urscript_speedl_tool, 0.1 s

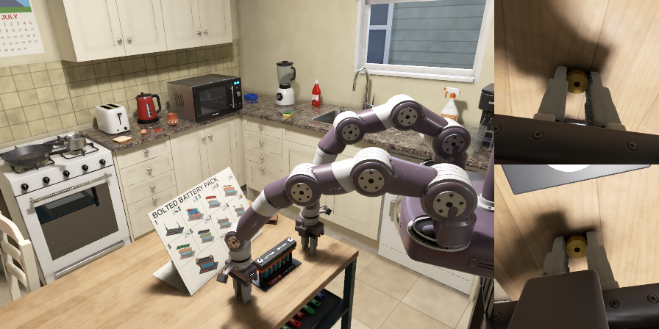R 187 817 1067, 1 100 0, -70 1 72, 25. L -57 817 851, 0 100 0, -70 0 72, 25. Base. Camera 831, -2 40 92, 100 5 0

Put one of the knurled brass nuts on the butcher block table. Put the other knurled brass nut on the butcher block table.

speedl(in_tool([0.000, 0.002, -0.009, 0.00, 0.00, 0.00]), a=5) # right
rq_move(156) # right
speedl(in_tool([0.000, 0.000, 0.000, 0.01, -0.02, 0.13]), a=5) # left
rq_move(156) # left
set_base([0.000, 0.000, 0.00])
